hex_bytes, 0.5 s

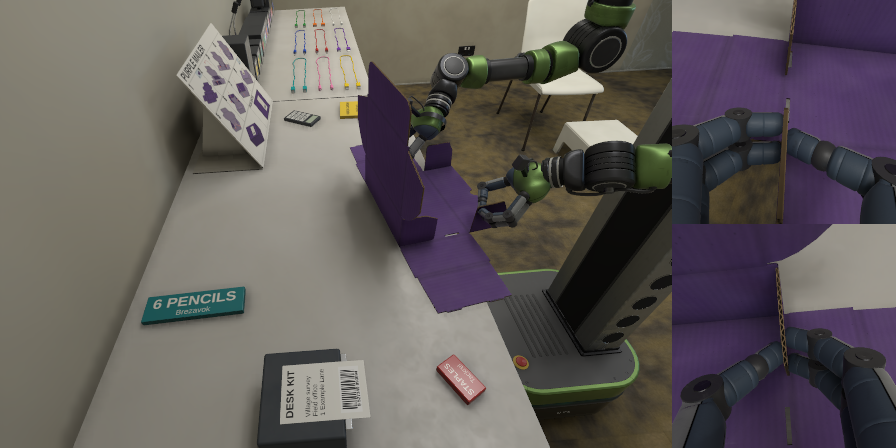R 121 508 784, -69 70 -16, -24 -1 97, 0, tips 0 -6 144, 12 7 146, -12 8 146. L 279 519 574, -79 58 -20, -25 -1 97, 0, tips 0 7 128, 12 -8 130, -12 -7 130. Base. Camera 571, -2 68 73, 100 3 0

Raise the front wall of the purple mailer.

7FF7FF7FA800800800FFF8008008008008008008008008008557FE8A281B477802FFF800804816800800800800800800800800800
